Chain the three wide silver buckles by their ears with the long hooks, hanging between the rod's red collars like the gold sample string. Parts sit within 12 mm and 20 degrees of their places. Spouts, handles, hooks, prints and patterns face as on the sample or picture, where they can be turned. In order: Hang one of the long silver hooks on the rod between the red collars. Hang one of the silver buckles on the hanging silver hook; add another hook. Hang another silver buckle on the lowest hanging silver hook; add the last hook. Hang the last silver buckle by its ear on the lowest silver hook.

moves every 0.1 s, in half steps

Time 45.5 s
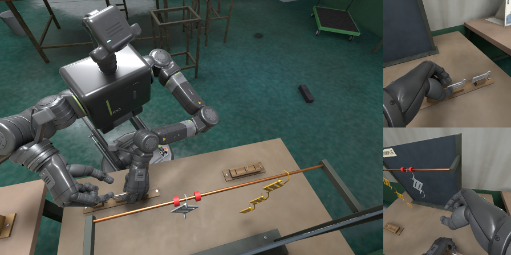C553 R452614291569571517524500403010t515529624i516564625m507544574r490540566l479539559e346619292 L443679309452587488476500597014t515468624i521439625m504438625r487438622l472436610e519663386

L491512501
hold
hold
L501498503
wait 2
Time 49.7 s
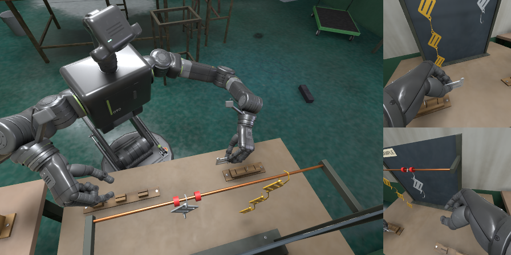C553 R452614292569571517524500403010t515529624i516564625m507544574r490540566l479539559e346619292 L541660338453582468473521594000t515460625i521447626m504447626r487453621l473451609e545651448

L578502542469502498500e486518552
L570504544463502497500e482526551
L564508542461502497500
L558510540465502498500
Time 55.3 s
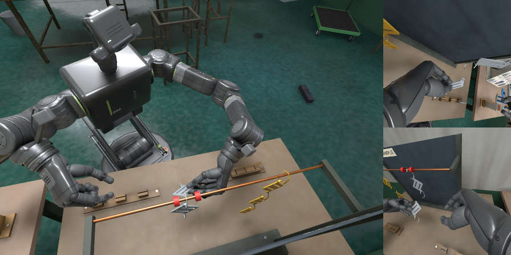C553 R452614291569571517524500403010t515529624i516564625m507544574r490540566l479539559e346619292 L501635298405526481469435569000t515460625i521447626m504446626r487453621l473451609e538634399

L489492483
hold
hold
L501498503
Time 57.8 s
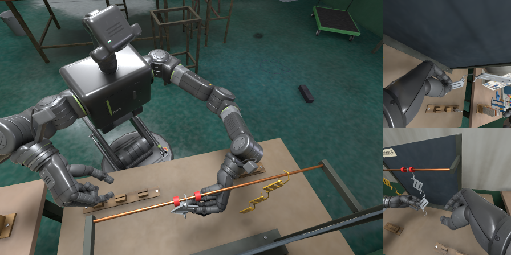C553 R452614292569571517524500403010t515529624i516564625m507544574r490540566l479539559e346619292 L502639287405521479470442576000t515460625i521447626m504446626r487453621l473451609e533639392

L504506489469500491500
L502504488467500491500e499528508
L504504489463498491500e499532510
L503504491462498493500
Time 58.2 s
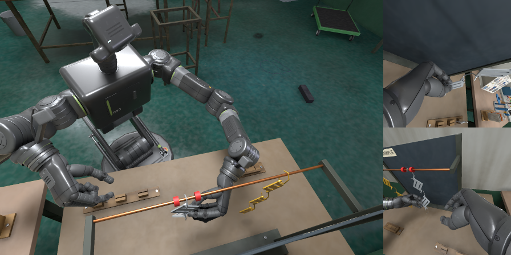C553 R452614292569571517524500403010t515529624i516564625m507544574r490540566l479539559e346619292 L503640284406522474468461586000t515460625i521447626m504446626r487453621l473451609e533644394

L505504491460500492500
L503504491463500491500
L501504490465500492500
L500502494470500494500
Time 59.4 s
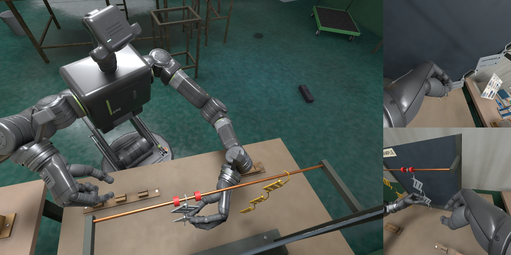C553 R452614292569571517524500403010t515529624i516564625m507544574r490540566l479539559e345619292 L504642281407519467466496594000t515460625i521447626m504446626r487453621l473451609e529656394

Lt501500500i500501500m500501500
Lt500501500i500499500m500499500r500499500l500499500
Lt500501500i500497500m500498500r500498500l500498500
Lt500502500m500497500r500497500l500497500
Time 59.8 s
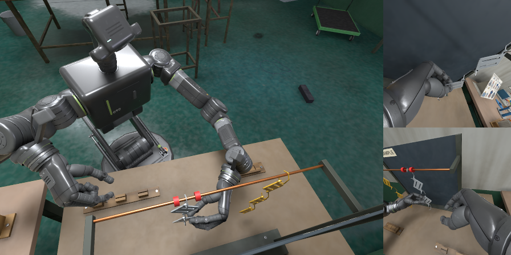C553 R452614292569571517524500403010t515529624i516564625m507544574r490540566l479539559e345619292 L503642281407519467466496594001t515462625i521445626m504445626r487452621l473451609e529656394

Lt500503500i500497500m500497500r500496500l500496500
Lt500507500i500491500m500492500r500487500l499490500
Lt500508499i500490499m500492499l499488500
Li500494499r500492500l500491500
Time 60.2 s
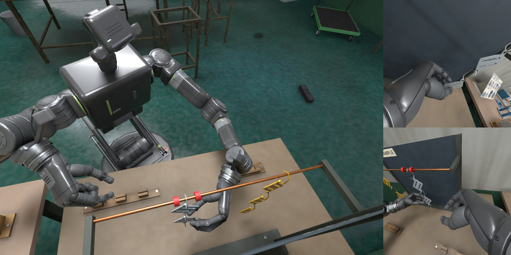C553 R452614292569571517524500403010t515529624i516564625m507544574r490540566l479539559e345619292 L504641281407519467466496594015t515468625i521437626m504438626r487441621l472441609e529656394

Lr500494501l500492500
Ll501495500
hold
Lr500499500
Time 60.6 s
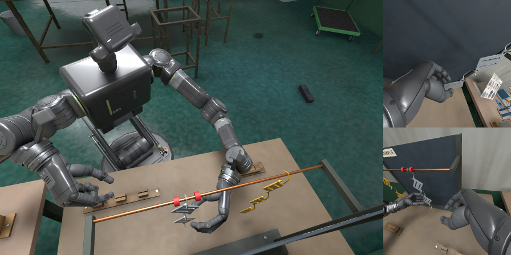C553 R452614292569571517524500403010t515529624i516564625m507544574r490540566l479539559e345619292 L504641281407519467466496594020t515471624i521435625m504435625r487436622l473433609e529656394

hold
hold
L506498506498494499500
L514500509498490499500
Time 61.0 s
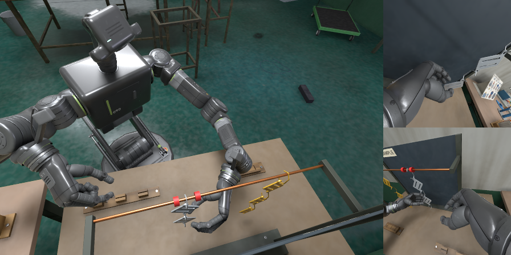C553 R452614291569571517524500403010t515529624i516564625m507544574r490540566l479539559e345619292 L504642281408519465464496593020t515471624i521435625m504435625r487435622l473433609e529656395

L524504515500480500500
L529506519500474500500
L530506530500470500500
L527504539500472500500e539494565
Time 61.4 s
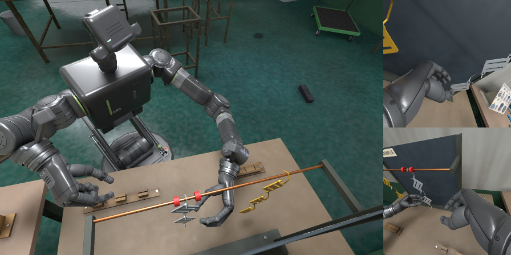C553 R452614292569571517524500403010t515529624i516564625m507544574r490540566l479539559e346619292 L510643284415519451449496586020t515471624i521435625m504435625r487435622l473433609e534657403

L514502556500480500500e538492573
L499500570500488500500e535494576
L474502574501498496500e525496568
L453508568503504491500
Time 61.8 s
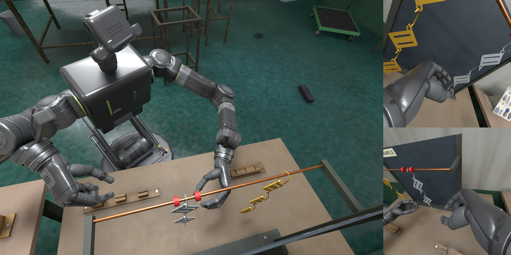C553 R452614292569571517524500403010t515529624i516564625m507544574r490540566l479539559e346619292 L508644296419520445443496582020t515471624i521435625m504435625r487435622l473433609e541656417

L425514550507510479500
L404522532512514472500
L388524516514516467500
L380526511514516465500
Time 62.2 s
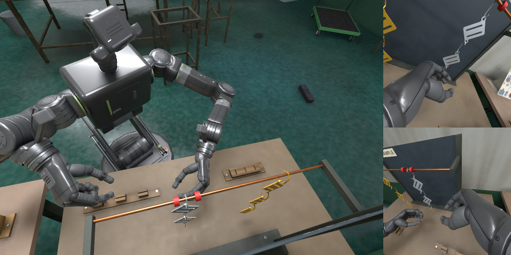C553 R452614292569571517524500403010t515529624i516564625m507544574r490540566l479539559e346619292 L490649302420539454450500587020t515471624i521435625m504435625r487435622l473433609e542654418

L378528510513516462500
L378528510515518463500
L378528510515518463500e475472421
L378528510515518463500e468466415
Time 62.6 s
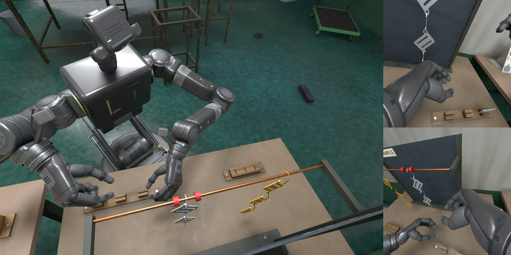C553 R452614291569571517524500403010t515529624i516564625m507544574r490540566l479539559e346619292 L467656304428561467460502592020t515471624i521435625m504435625r487435622l473433609e538651406

L375530511513516462500e458466409
L378530510513516462500e447464405
L378530510513516464500
L382534509514516467500
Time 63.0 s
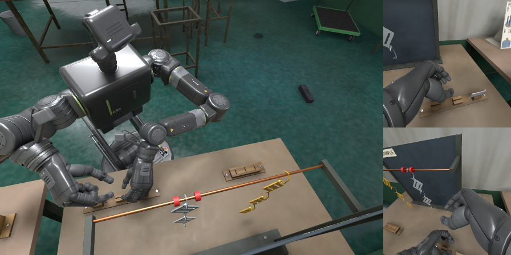C553 R452614291569571517524500403010t515529624i516564625m507544574r490540566l479539559e346619292 L444663306443580481471502596020t515471624i521435625m504435625r487435622l473433609e529644388

L396542506512512472500
L415546502509510480500e435488437
L441542498e455488459
L465532498501502496500e476480477
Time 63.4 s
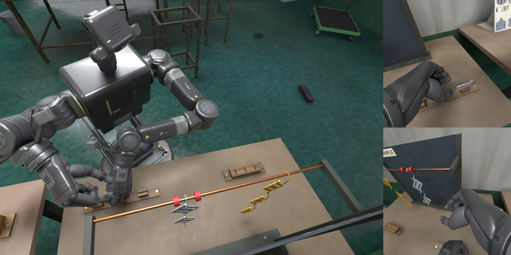C553 R451614291569571517524500403010t515529624i516564625m507544574r490540566l479539559e346619292 L430672306451587488476500597020t515471624i521435625m504435625r487435622l473433609e517641375

L485516499e491484490
hold
hold
L501498503
hold
L501498503
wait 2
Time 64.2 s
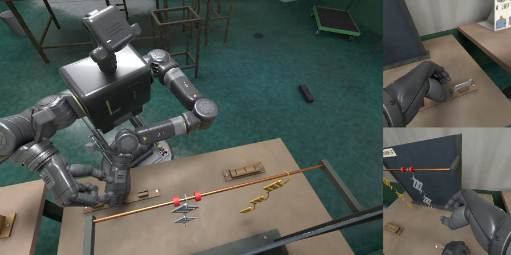C553 R452614292569571517524500403010t515529624i516564625m507544574r490540566l479539559e346619292 L428674306452587488476500597020t515471624i521435625m504435625r487435622l473433609e515639374

L494502500t500499500i500501500m500501500r500503500l500503500
L485508499t501496500i500502500
L475516498t500499500m500502500l500501500
L470522496t500499500m500501500l500501500
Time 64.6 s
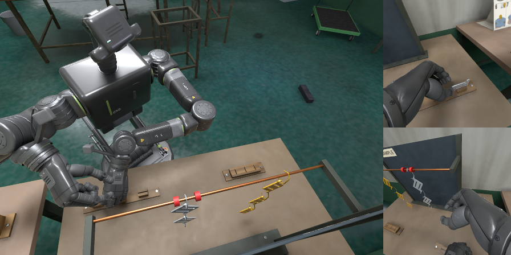C553 R452614292569571517524500403010t515529624i516564625m507544574r490540566l479539559e346619292 L425676305452587488476500597017t515469624i521437625m504437625r487438622l473435609e514640373

L470524494t500495499i500504499m500502500
L476524496t500501500i500501500m501500500
L485518499t500496499i500502499m500501499
L491512501t500501501i500499500m500501500
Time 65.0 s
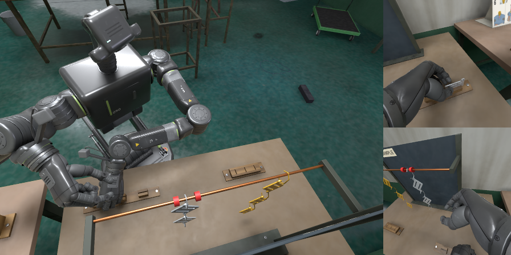C553 R452614291569571517524500403010t515529624i516564625m507544574r490540566l479539559e346619292 L421680304452587488476500597013t515467623i521440625m504438625r487438622l473436609e509644371

Lt500498500i500501500
Lt500495499i500502500m500501500
Lt500501500i500500501m500501500
hold
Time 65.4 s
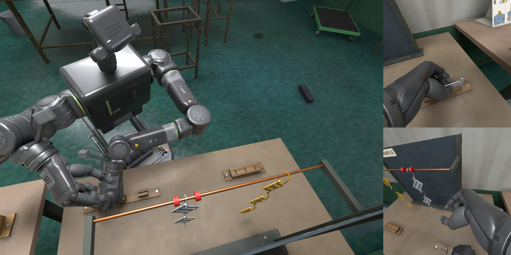C553 R452614292569571517524500403010t515529624i516564625m507544574r490540566l479539559e346619292 L421681304452587488476500597010t515465623i521440625m504439625r487438622l473436609e509644371

Lt500504501
Lt500498501i500505500m500504501r500505500l500505500
Li500506499m500504500
Lt500495500i500507499m500505500r500506500l500505500
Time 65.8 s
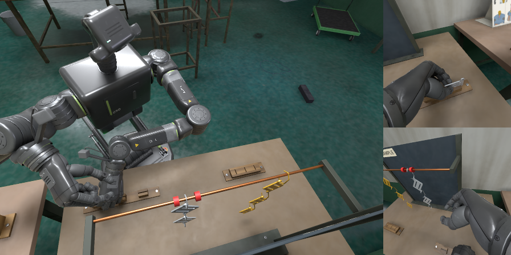C553 R452614292569571517524500403010t515529624i516564625m507544574r490540566l479539559e346619292 L421681304452587488476500597006t515465625i521444625m504442625r487443622l472441609e509644371

Lt500495500i500506500m500506500r500506500l500505500
Lt500495500m500505500r500506500l500505500
Lt500495500i500504500m500505500l500505500
Lt500496498i500502498m500500499r500505500l500505500
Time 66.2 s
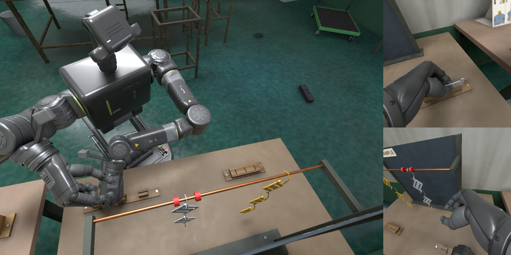C553 R452614292569571517524500403010t515529624i516564625m507544574r490540566l479539559e346619292 L421681304452587488476500597000t515462625i521447626m504447626r487449622l472447609e509644371

Lt501492497i500504498m500501499l500504500
Lt501491496m500501498
Lt501491497i499506498m500503499r500502499l500502500
hold
